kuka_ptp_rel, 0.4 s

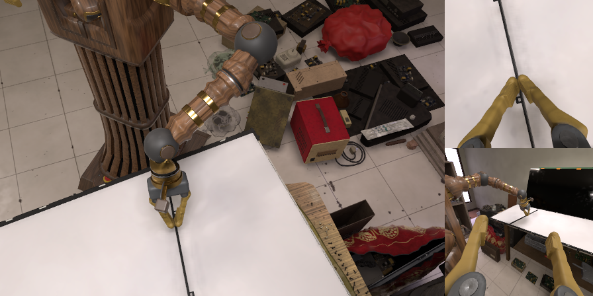R joints 134 68 45 144 52 -14 55, 332 -68 319, 21 98 -7, 95 -22 -22, 100. L joints 115 66 50 96 71 61 74, 535 486 93, 36 27 -89, 61 -79 1, 0. Torso joints 497. Camera 837 701 1033, -49 -18 -86, -41 91 4

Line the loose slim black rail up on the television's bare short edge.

L: PTP_REL {A1 1.10, A2 3.87, A3 0.33, A4 3.17, A5 3.11, A6 -5.58, A7 -18.20}
L: GRIP(0.0)
